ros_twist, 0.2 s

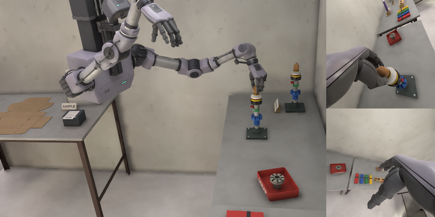R 607 -156 1542, 0 0 -100, 100 0 0, 96, tips 15 -12 123, 26 105 124, 5 106 125, -16 106 122, -40 102 103. L 567 584 1036, 0 1 -100, -86 52 1, 30, tips 15 -24 124, 23 -70 125, 5 -68 125, -12 -43 56, -28 -39 51. Base. Camera 1480 -1124 1912, -62 65 -44, 76 64 -13

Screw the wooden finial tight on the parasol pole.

right_twist: {linear: {x: 0.000, y: 0.000, z: 0.000}, angular: {x: 0.00, y: 0.00, z: 0.00}}
right_gripper: {position: 0.096}
right_thumb: {thumb_x: 0.000, thumb_y: 0.000, thumb_z: 0.000}
right_index: {index_x: 0.000, index_y: 0.000, index_z: 0.000}
right_middle: {middle_x: 0.000, middle_y: 0.000, middle_z: 0.000}
right_ring: {ring_x: 0.000, ring_y: 0.000, ring_z: 0.000}
right_little: {little_x: 0.000, little_y: 0.000, little_z: 0.000}
left_twist: {linear: {x: -0.001, y: -0.003, z: 0.000}, angular: {x: -0.01, y: 0.01, z: 1.75}}
left_gripper: {position: 0.033}
left_thumb: {thumb_x: 0.000, thumb_y: 0.000, thumb_z: 0.000}
left_index: {index_x: 0.000, index_y: 0.000, index_z: 0.000}
left_middle: {middle_x: 0.000, middle_y: 0.000, middle_z: 0.000}
left_ring: {ring_x: 0.000, ring_y: 0.000, ring_z: 0.000}
left_little: {little_x: 0.000, little_y: 0.000, little_z: 0.000}
cmd_vel: {linear: {x: 0.000, y: 0.000}, angular: {z: 0.00}}
